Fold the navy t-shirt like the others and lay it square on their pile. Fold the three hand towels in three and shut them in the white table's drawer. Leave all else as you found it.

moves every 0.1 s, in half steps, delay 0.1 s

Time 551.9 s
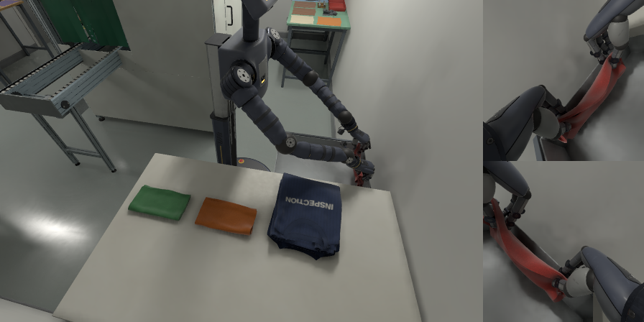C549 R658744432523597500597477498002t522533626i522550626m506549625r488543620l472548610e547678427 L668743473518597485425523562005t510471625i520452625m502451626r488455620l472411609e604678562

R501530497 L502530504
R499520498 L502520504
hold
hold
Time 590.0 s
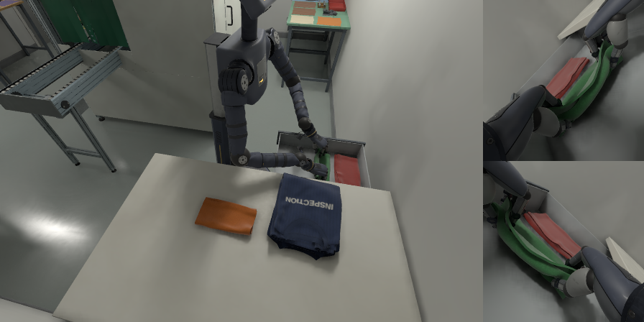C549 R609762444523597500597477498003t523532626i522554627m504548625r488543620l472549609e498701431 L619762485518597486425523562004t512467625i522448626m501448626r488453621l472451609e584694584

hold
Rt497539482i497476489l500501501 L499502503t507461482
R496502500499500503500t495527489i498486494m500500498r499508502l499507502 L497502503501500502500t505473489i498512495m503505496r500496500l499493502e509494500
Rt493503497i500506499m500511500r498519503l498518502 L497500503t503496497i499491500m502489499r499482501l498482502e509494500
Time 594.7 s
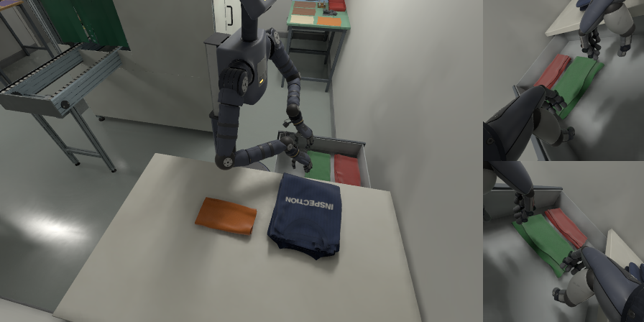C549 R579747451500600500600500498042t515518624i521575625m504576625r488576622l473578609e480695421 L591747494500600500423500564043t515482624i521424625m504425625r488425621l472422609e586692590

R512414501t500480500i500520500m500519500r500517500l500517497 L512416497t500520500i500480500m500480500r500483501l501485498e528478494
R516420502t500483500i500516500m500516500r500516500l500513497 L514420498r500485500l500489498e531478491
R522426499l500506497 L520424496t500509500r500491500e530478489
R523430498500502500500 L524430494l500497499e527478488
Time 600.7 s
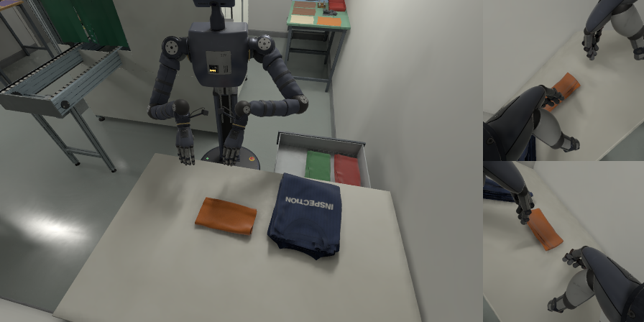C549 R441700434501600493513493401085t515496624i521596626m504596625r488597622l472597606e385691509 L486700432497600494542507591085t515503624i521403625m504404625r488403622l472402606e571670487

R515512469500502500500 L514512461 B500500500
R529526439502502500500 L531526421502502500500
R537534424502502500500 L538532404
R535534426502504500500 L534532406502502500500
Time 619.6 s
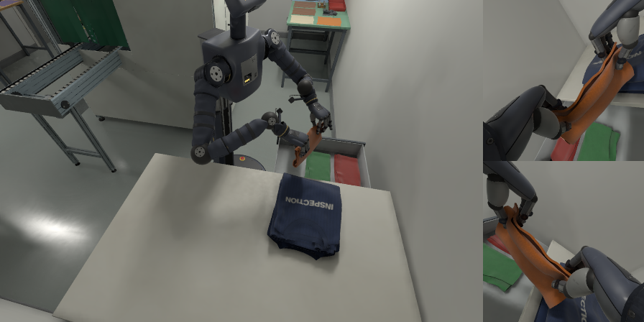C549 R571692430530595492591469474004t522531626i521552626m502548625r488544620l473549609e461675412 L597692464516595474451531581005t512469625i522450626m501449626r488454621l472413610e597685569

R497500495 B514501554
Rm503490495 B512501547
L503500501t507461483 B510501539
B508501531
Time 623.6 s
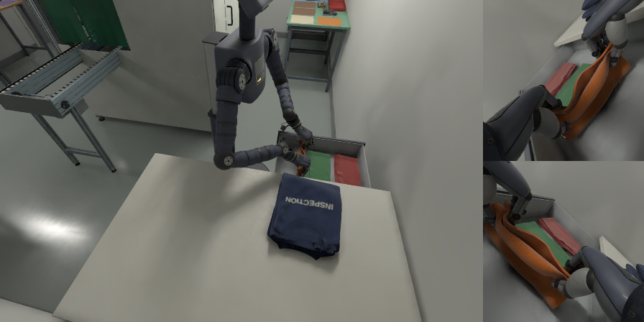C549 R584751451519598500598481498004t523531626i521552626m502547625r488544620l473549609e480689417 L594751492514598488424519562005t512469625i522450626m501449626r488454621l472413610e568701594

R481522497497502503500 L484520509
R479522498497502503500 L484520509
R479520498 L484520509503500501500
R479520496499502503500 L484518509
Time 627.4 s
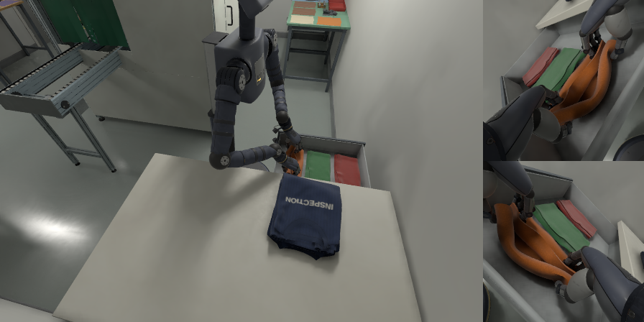C549 R566761454498600502600502500016t516536621i521565623m504570624r487570622l472572610e475688416 L577761497497600499422498563019t517465621i521434624m504429624r488430622l473427609e562703594

R491494504505498520500t499499502i500499501m500497501r500495500l500495500 L490492502506498519500t500497500i500504500r500506500l500506500
R488492503505498520500t499495502i500500501m500499501r500496500l500496500 L488494503506500519500t499503502i500502501m500502501r500506500l500506500
R489492500505498520500t499495502m500499501r500496500l500496500 L488494503506500519500t499505502m500501501r500506500l500506500
R488494503505500520500t500496501m500499500r500496500l500496500 L488494503506500519500t499505502i500501500m500501501r500504500
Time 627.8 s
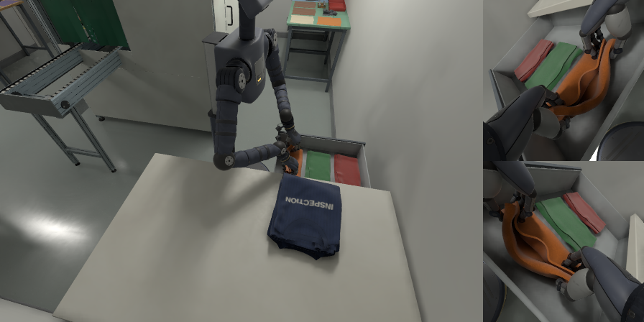C549 R564759455483598504599517501015t516536622i521565624m504566625r487565622l472567610e480686413 L575759498483598504423484562010t516460621i521437624m504435624r488436622l472434609e564703593

R488494503504500518500t500496501e522492490 L488494503506500519500t499505502r500503500l500503500
R488494503504500518500t500497501i500501501 L488494503504500518500t500504502i500500501r500502500
R488496503506500519500t499497501 L488496503504500518500t500504501
R485496505506500519500 L486496504504500518500r500502500l500501500
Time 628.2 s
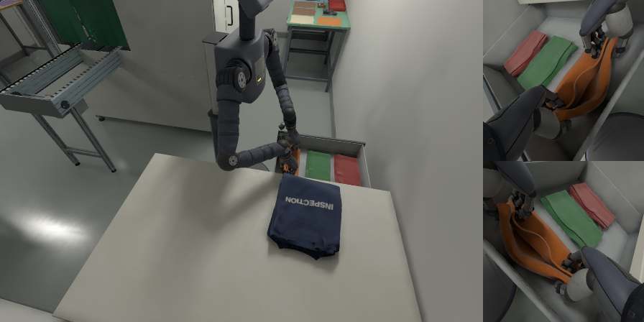C549 R561758456470595507595530502020t516531623i521565625m504566625r487561622l472563610e484685411 L572758499470595507426472561015t515467623i521437625m504435625r488440622l472438609e566703591

R484496503503500516500m500500501 L482496504506500517500m500501500l500502500
R485498505503500516500r500499500 L482498504505500515500e509498496
R486498504505500515500l500499500 L484498503503500516500
R490494502503500512500m500499500 L491496504503500512500t500501501
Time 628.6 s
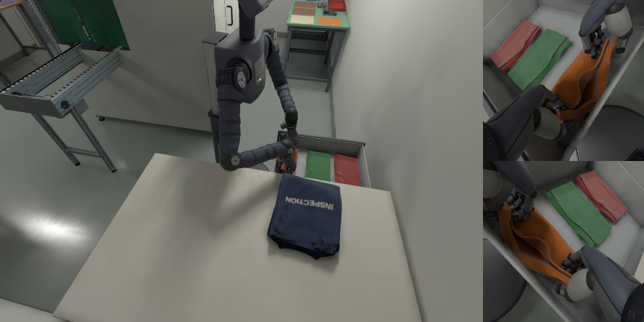C549 R557757457458590510591542503021t515529624i521566625m504566625r487561622l472563610e487684411 L568757499459590511430461560017t515468624i521437625m504436625r488441622l472440609e567702590

R495490502501500502500 L496490502501500502500
R499482503500500496500 L498480501498500496500
R498474501499500494500 L498474501499500494500r500501500
R497466499497500493500 L500466500499500492500t500499500l500501500
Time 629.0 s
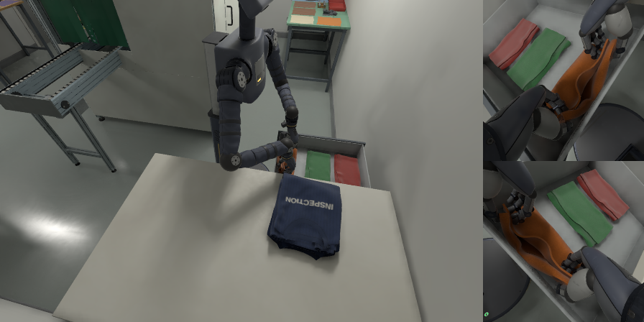C549 R556754457457590511590543504021t515529624i521566625m504565625r487560622l472562610e487684410 L567754500457590511431460560018t515470624i521437625m504436625r488441622l472440609e568702591

R499460498497500493500 L500460500499500492500
R500454500499500494500 L500454500499500494500
R502450499499500494500 L502450499498500495500m500501501
R503458501 L502458499498500495500
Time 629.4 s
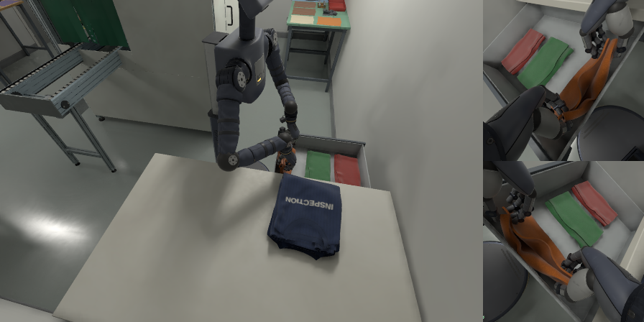C549 R556746457462592510593538503021t515529624i521566625m504565625r487560622l472562610e485681408 L567745500462592510428464560017t515469624i521437625m504436625r488442622l472441609e568702591

R500478500499500498500 L500478500r500501500
Lt500499500i500501500l500501500
Rt500492501i500506500m500507500r500512500l501509500
Lt500507500i500493500m500493500r500489500l500489500
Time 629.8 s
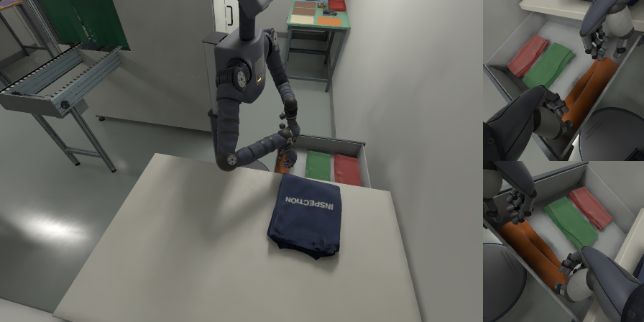C549 R556741457464593510593536503021t515529624i521566625m504565625r487561622l472562610e484679406 L567741500464593509428466560016t515468624i521438625m504437626r488443622l472441609e569701590

Rl501508500 Lt500510500i500490500m500491500r500489499l500487500
Rt500498500l500505499 Ll500490500
Lr500493500l501493500
Rl499502500
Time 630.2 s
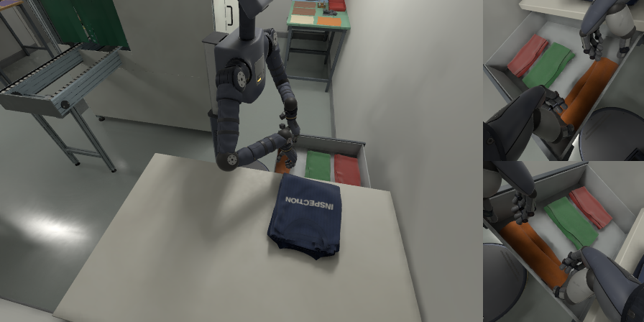C549 R556741457463593510593536503034t515522625i521571625m504572625r487572622l473573609e484679406 L567741500464593509428466560033t515477625i521429625m504429626r488432621l472429609e569701590

hold
hold
hold
R513502501501496497500t500506500i500495500m500495500r500495500l500495500 L512500492499502498500t500494500i500505500m500506500r500505500l500504500
R527504501500492496500 L524502485498502496500
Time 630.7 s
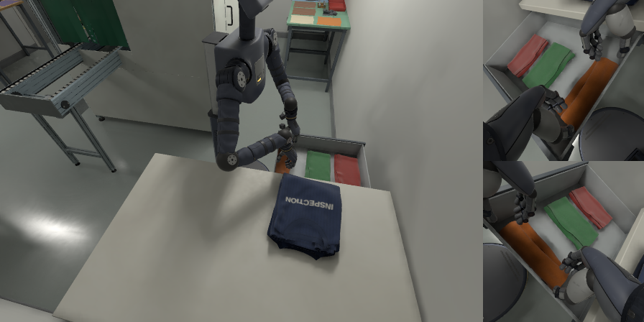C549 R556741457464593510593536503034t515522625i521572625m504572625r487572622l472574609e484679406 L567741500464593509428466560035t515478624i521428625m504428626r488428622l473426609e569701590

R533506500501490493500t500506500i500495500m500495500r500494500l500495500 L528506481498502495500t500494500i500505500m500506500r500505500l500504500
R531508501501490493500t500505500i500495500m500495500r500494500l500495500 L527508481498502495500t500495500i500505500m500506500r500505500l500505500
R527508501501492493500t500505500i500495500m500495500r500494500l500494500 L524508485498502495500t500496500i500505500m500506500r500505500l500505500
R525508502501492493500t500505500i500495500m500495500r500494500l500494500 L522508486498502495500t500496500i500505500m500506500r500505500l500505500
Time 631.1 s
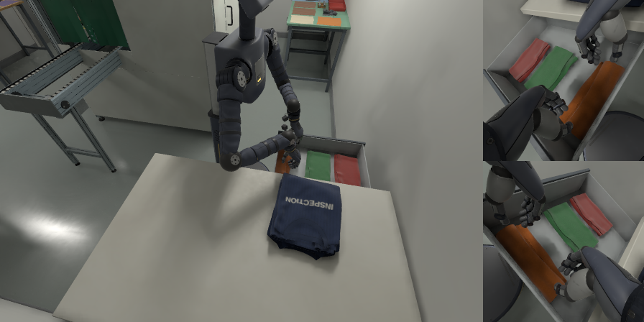C549 R562743457467594508594532509021t515529625i521565625m504566625r487565622l472568609e488681407 L572743496467594509428469562021t515471625i521435625m504436626r488434622l473431609e571701588

R524510500502492495500t500505500i500495500m500495500r500494500l500494500 L520510486498502495500t500496500i500505500m500506500r500505500l500505500
R522512501502492495500t500505500i500495500m500495500r500494500l500494500 L518512487498502495500t499496500i500505500m500506500r500505500l500505500
R518512501501492493500t500505500i500495500m500495500r500494500l501494500 L516512491498502495500t499495500i500506500m500506500r500505500l500505500
R515512500501490493500t500505500i500494500m500494500r500494500l501494500 L514512492498502495500t500495500i500506500m500506499r500505500l500506500
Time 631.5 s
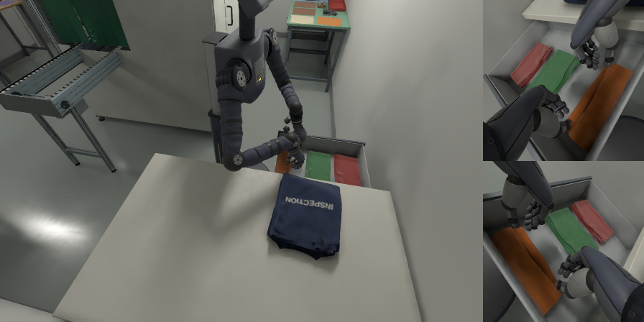C549 R568745457470595507595528515009t515535625i521559626m504559626r487557622l472560610e490682409 L577745493471595508428473563009t515466625i521441626m504444626r488441622l472438609e572701586

R511514500501490493500t500505500i500494500m500494500l500495500 L510512493498502495500t500495500i500506500r500505500l500506500
R508514499501492493500m500497500 L509514496498502495500t500495500i500505500r500505500l500506500
R504516500501494493500t501510497i500494498m500497499 L506518499499504494500t500499499i500502499e504498505
R504518500499496494500t502521491i499488495m500494497 L504520500499504492500t501490496i500507497m500503499e502498505
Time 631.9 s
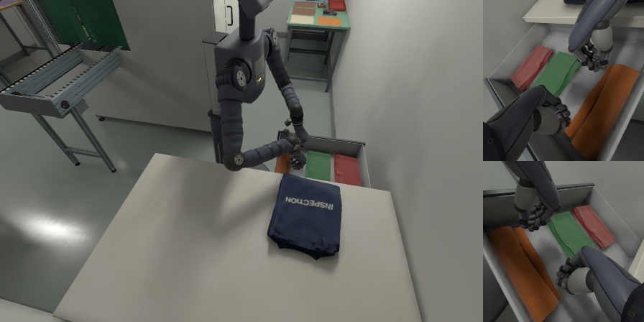C549 R570748457475597506595523522000t515540625i521553626m504552626r487552622l472553610e491682409 L580748492474596506428476565000t515460625i521447626m504449625r488447622l472445610e572701586

R502522499499496494500t503523490i499487495m500494497 L504520500497502493500t502480492i499512495m500505498
R502524499499496494500t502513495i499492497m500497499 L504524498498502495500t503475489i499512494m500506497
R502526499499496492500t501503499i499496498m501500500 L504526498497504493500t503484495i500506497m500502499
R502526499499496492500t501501500i500497499m501500500 L502526499497504493500t502495498i501501499m501500500
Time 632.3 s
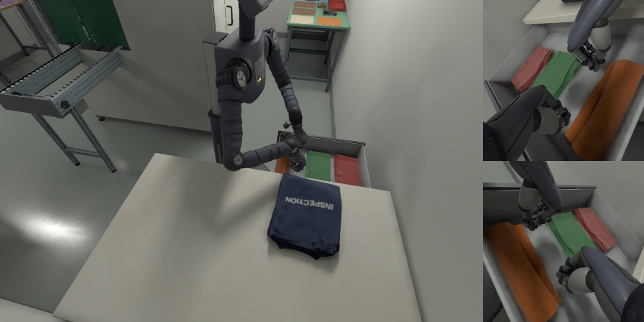C549 R571752457479598505595519525000t515545623i521552626m504551625r487551622l472553610e490683410 L581752491479598506428481567000t513458624i520452625m504451624r488449622l472447609e572701586

R500522500499498492500t500501499m500499500 L501522502497504493500t501499499i501500499m500499500
R500520500499498494500t500502499 L499520503498504495500i500501499
R496516502499498494500 L495516502498502495500
R492514501499498492500 L492514501499500492500
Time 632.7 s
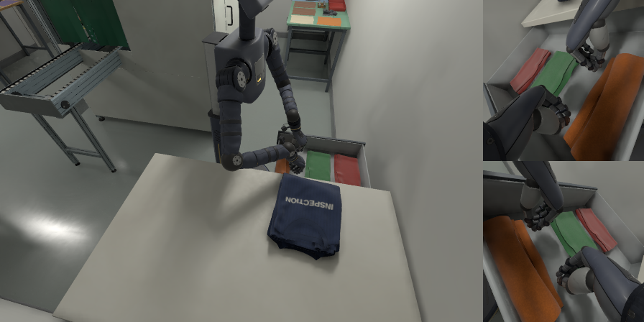C549 R572757457484599504595514527000t515543624i522552626m504551625r487551622l472553610e488685411 L581757491484599504430486570000t514458623i522449625m504450625r488449622l472447609e571701588

R486510502499500492500 L487510501499500492500
R484506503499500494500 L482508504498500495500t501497500
R485504505498500496500 L483504506498500496500i499502500
R486502504 L487502506
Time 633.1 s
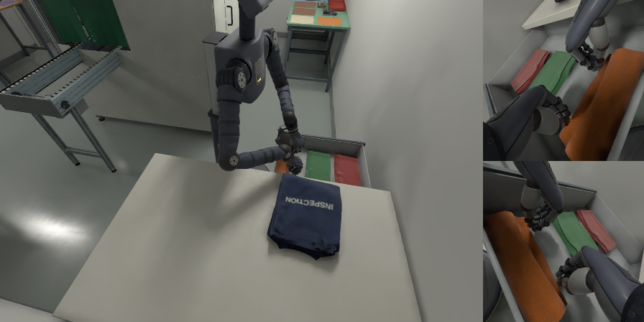C549 R569760457489599503596510528000t515543624i522552626m504550625r487551622l472553610e484685412 L579760492489599503429490570000t514458623i522449625m504450625r488449622l472447609e568702589

R486502504 L488502503
R486502504 L486502504i500503499
R486500504i499497499r500497500l500499500 L486500502
R486500504t502515494i498491496m500497498r500495500l500496500 L486500504i500503499
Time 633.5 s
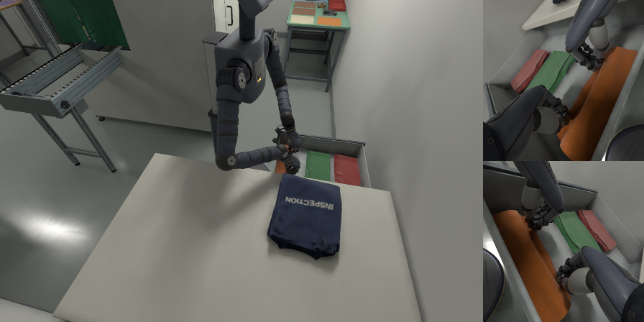C549 R566760458490599502596509527000t515543624i522552626m504550625r487551622l472553610e482685412 L576760493490599503429491570000t514458624i521448626m504450625r488449622l472447609e566703590

Rt504527487i498484493m500494496
Rt505532483i498482491m501492495 Lt501497499m501503500r500502500l500501500
R500500500t505529484m501493496 Lt502485494i498510496m501506498r500504500l500504500
Rt505525486 Lt504474488i498516493m501509496
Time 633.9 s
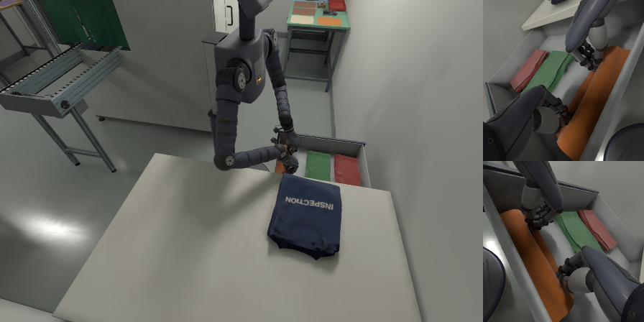C549 R565760458490599502596509527000t515549622i524550625m504550624r487547622l472549610e481685412 L574760493490599503429491570000t514458624i522449626m504450625r488449622l472447609e565703590

Lt505469484i498519491m501509495
Rt505524486
Lt506471484
R500498500
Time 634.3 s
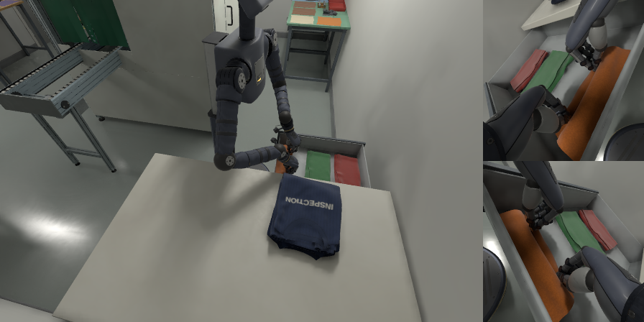C549 R565760458490599502596509527000t514550621i523551625m504550625r487547622l472549610e481685412 L574760493490599503429491570000t514455623i520448626m506451625r488453622l472451609e565703590

Lt503479489i499515493m498506496r500496500l500496500
Lt502484492i500512495m498504497
Lt501493496i500507497m498502499
Lt500502500i499502500m500499501
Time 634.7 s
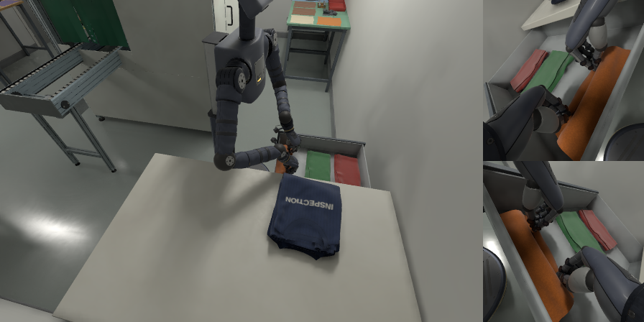C549 R565760458490599502596509527000t514550621i523551625m504550625r487547622l472549610e481685412 L574760493490599503429491570000t514453622i523449626m503451625r488450622l472448609e565703590

R500502500 L500502500t500503500i499501500
R500508500 L500506500m500499500
R500512500 L500510500m500502500r500504500l500503500
R500512500 L500512500t502487495i499508496m500505498l500504500
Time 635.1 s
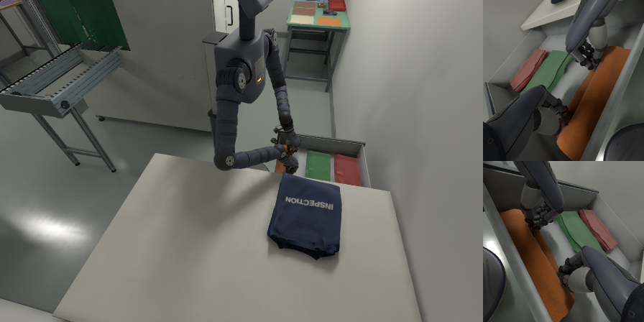C549 R565761458490599502596509527000t514550621i523551625m504550625r487547622l472549610e481685412 L574761493490599503429491570000t514458623i522449626m503450625r488449622l472447609e565703590

R502512499 L502514499t504475489i498515493m501508496
R502512499 L502514499t505471485i497517492m501509495
R502510499 L502508499i494514493
L501504502t504485491i495509495m502505497
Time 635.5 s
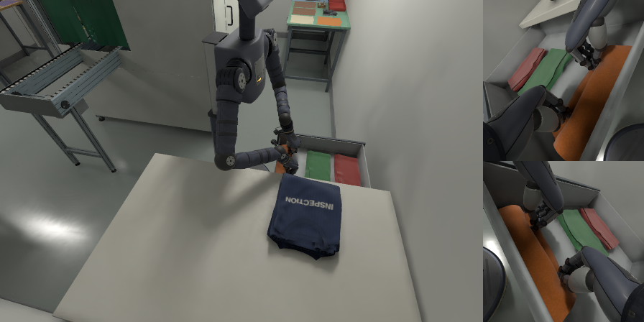C549 R565763458490599503596509527000t514550621i523551625m504550624r487546622l472549610e481686413 L575764493490599503429491570000t514443617i523455623m503456623r488453622l472451609e564704590

Rr500501500 Lt505486493i497512494
hold
Lt504486492
hold
Rt505523487r500502501 Lt504487492
Rt503508495i498495497m500504500r499510502l497509502 Lt502501500i498503498m500493502r499490502l498491502
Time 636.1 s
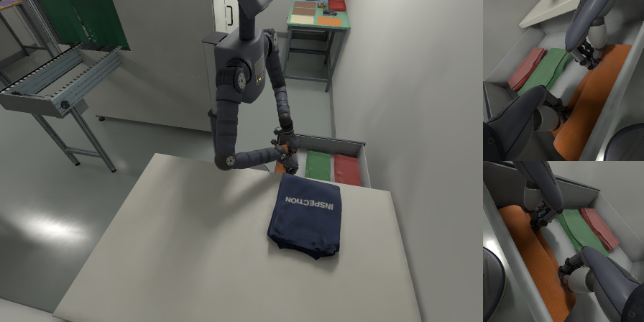C549 R565764458490599502596509527000t514550621i523550625m504550624r488546621l472549610e481686413 L575764493490599503429491570000t515442618i523454624m504456623r488454621l472451609e564704590

Rt501479504i500518502m499523503r498527503l498521503 L502502499t500530507i499480503m499477504r498473503l497472503
Rt501460504i501532501m500536502r499536501l500536500 Lt499547507i500460502m499458503r499464502l499466500
Rt502458504i499536500m500530501r500532498l504526499 Li500458501m499462503r500467498l502473497
Rt501460498i498530498m501518499r501518498l503518497 Lt500543509i500455500m500468501r502477496
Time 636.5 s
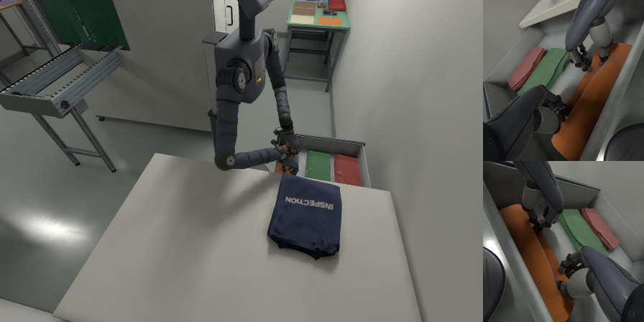C549 R565764458490599502596509527034t515526625i523572627m503578627r486577624l470578612e481686413 L575764493490599503429491570016t513463622i522434626m503430625r486424624l470421612e564704590

Rt500471495m501508498r501508499l501509497 Lt502526500i497474496m502479498r503485496l503493498
Rt500479495i499502499m500504499l500506498 Lt502519498i497483496m502484497r501495499l501493498
Rt502488497i500497501 Lt502516498i497491498r500502501l500493498
Rt503493498i500496501 Lt500502500i499498500m500495500
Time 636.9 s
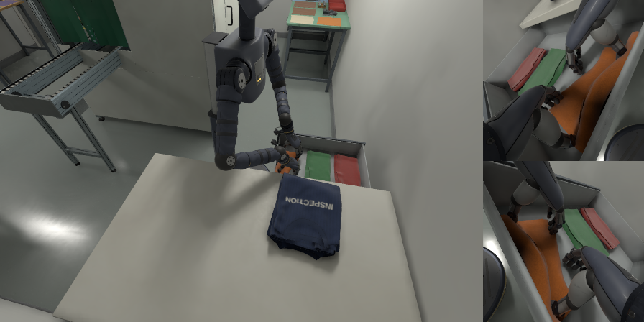C549 R565764458490599502596509527081t515495622i521592625m504590625r487589622l473589609e481686413 L575764493490599502429491570083t516500624i520399622m505404623r488406620l473412610e564704590

Rt503496499 Lt500491501i501510503m499502502r499507501l500501500
Rt502499499 Lt500481501i501517503m499507502
Rt500501500 Lt501474499i501521502m499510501
Rt500502500 Lt501477498i500518501m499509501r500505500l500502500
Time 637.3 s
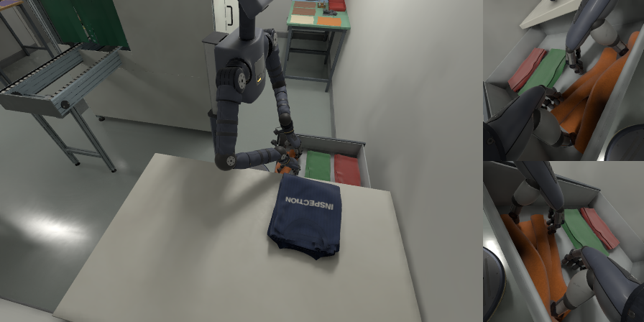C549 R565764458490599502596509527078t516496622i521590625m504590625r487590622l473590609e481686413 L575764493490600502429492570065t516489625i520409625m505408624r487411621l473412609e564704590

Rt500501500 Lt499511500i501498500m499500501r500498500l500497499
R500500500t500499500 Li501492500r500496500
Rt500499500 Li501490500m500495501r500495500
Li501493500
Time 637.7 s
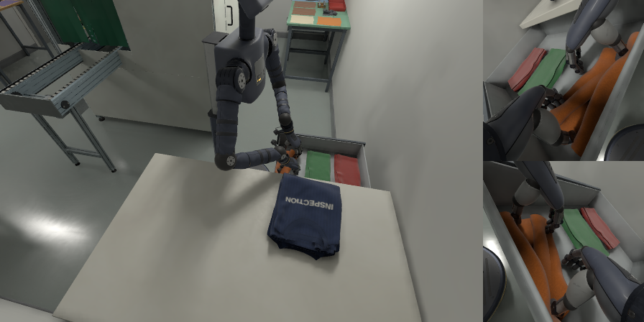C549 R565764458490599502596509527076t515498622i521590625m504590625r487590622l473590609e481686413 L575764493490599502429491570064t515492625i521413625m504412625r487410621l473409608e564704590

Li501495500m500498501l500499500
Rt500499500 Lt500501500
Rt500501500 Lm499499500
R502500499t500501501m500499500r500498500l500499500 L503502501
Rt500508502i500497500m500498500r500495500l500496500 Lm499500500
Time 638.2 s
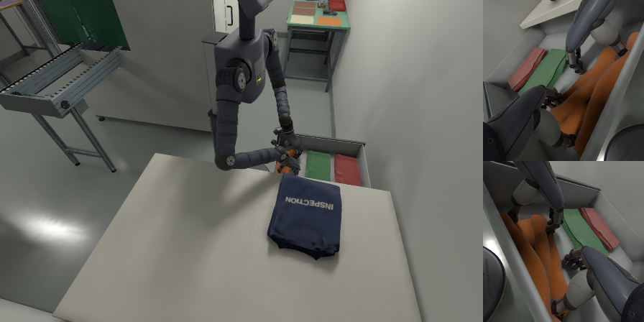C549 R565764458490599502596509527075t515499622i521590625m504590625r487590622l473590609e481686413 L575764493490600502429492570071t515496625i521409626m504409626r488409621l473408608e564704590

R503500497500502500500t501513502i500494500m500496500r500494500l500496500 L505502502500498500500r500501501
R505500496500504500500t501513501i500494500m500496500l499499499 L505502502500496500500r500501500
R505500496t500507500m500496500r500496500l499500498 L505502502503496501500i500499500m499501500
R505500498499504498500t500504500i500496500m500496500r500494500l499498498 L505502502503496501500r500501500
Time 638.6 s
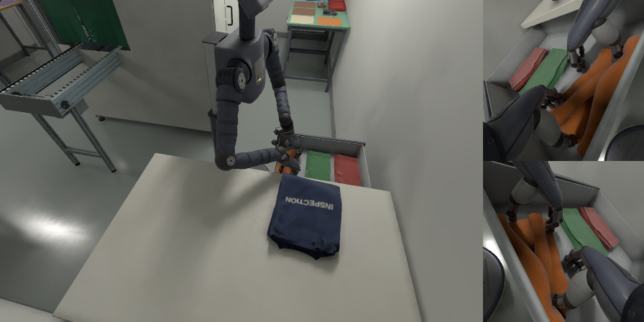C549 R566764458489599502596509526060t515510624i521584625m504586625r487584622l474582611e482686413 L576763493490600502428492569072t515496625i521409626m504409626r488409622l473408608e564704590

R505500496t500501500m500496500r500494500l499496498 L505502502i500500499m500502500
R505500498500504500500m500497500r500495500l499497499 L505502502500496500500
R505498496i500498500m500497500r500496500l500497500 L505502502i500500499
R505498498500504500500e505498498 L505502502502496499500i500500501e505498498
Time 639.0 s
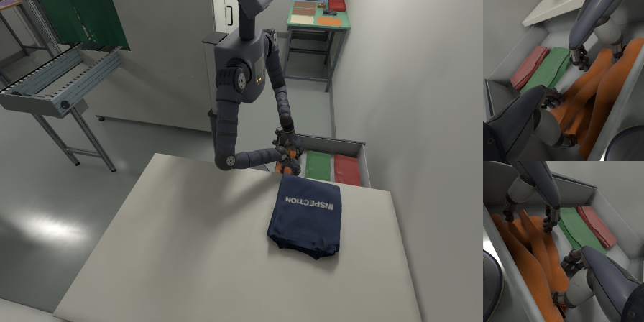C549 R567764457490599502597509524053t516513624i520581625m504581625r487577622l472579609e482687414 L577763493490600502427491567071t515496625i521410625m504410626r488410622l473408608e564704590

R505500496m500498500l500498500 L505500502502496499500i500500501
R505500496500504500500r500498500 L505500502500496500500m500501500
R505500496i501499500m500499500l500499500 L505500502501496502500m500501499
R504500498499504498500l500499500 L505500502501496502500
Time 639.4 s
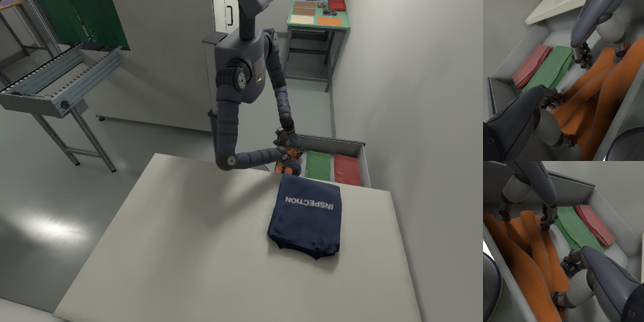C549 R568764456490599503597509521051t516513624i520580626m504579625r487574622l472576609e482687413 L578763494491600502425492565070t515496625i521410626m504411626r488410622l473408608e564703590

R505500498t499501500m500499500 L504500500500496500500i499500500
R505500496500504500500i500499500l500499500 L504502500
L505500502502496499500m500500501
R505500496498504501500m500499500r500499500l500499500 L505500502m500499501
